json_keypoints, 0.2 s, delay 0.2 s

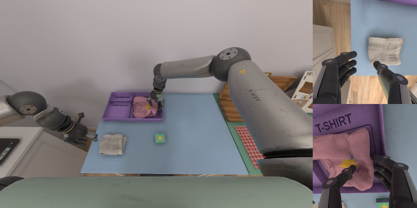R 598 9 835, 0 13 -99, -15 -98 -12, 42, tips 0 -30 145, 23 29 147, 0 29 147, -23 29 146. L 326 359 885, 0 -9 -100, -1 -100 9, 41, tips 0 30 145, 23 -28 147, 0 -28 146, -23 -28 146. Base. Head 0 52. Camera 130 2 1444, 62 0 -79, 0 -100 0
{"right": {"points": [598.4, -5.8, 954.1, 602.9, 39.6, 838.9, 593.8, -21.2, 831.2], "thumb": [0.0, -30.5, 145.1], "index": [23.0, 29.2, 146.8], "middle": [0.0, 29.2, 146.5], "ring": [-23.0, 29.4, 146.4]}, "left": {"points": [325.5, 370.1, 1004.6, 325.4, 328.9, 887.9, 325.7, 389.4, 882.3], "thumb": [0.0, 30.2, 145.0], "index": [23.0, -27.9, 146.6], "middle": [0.0, -28.3, 146.4], "ring": [-23.0, -27.8, 146.3]}, "base": [0.0, 0.0, 0.000], "head": [-0.002, 0.901]}

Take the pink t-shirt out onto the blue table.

{"right": {"points": [597.4, -8.4, 974.8, 602.1, 38.8, 859.8, 593.7, -25.9, 851.6], "thumb": [0.0, -32.8, 145.0], "index": [23.0, 30.6, 146.7], "middle": [0.0, 30.6, 146.4], "ring": [-23.0, 31.2, 146.3]}, "left": {"points": [325.5, 369.9, 1004.6, 325.3, 329.1, 887.8, 325.7, 389.1, 882.4], "thumb": [0.0, 30.4, 145.0], "index": [23.0, -28.0, 146.5], "middle": [0.0, -28.5, 146.4], "ring": [-23.0, -27.9, 146.3]}, "base": [0.1, -0.1, 0.000]}
